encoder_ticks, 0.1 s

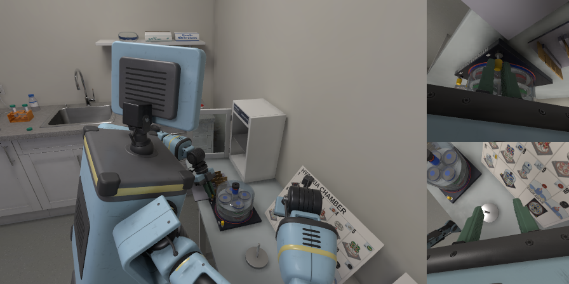R joints 127 84 -89 126 -78 68 3, 427 -314 292, 43 39 -81, 66 -75 -1, 50. L joints 83 54 -85 122 74 -54 -8, 407 127 52, 14 -50 -86, 97 26 0, 13. Torso joints 468. Base. Camera -72 -628 850, 47 74 -49, 85 -53 2
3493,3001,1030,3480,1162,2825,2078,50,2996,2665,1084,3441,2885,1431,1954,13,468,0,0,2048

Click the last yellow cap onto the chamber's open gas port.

3493,3000,1030,3481,1162,2826,2079,50,2989,2665,1082,3435,2880,1437,1950,7,468,0,0,2048
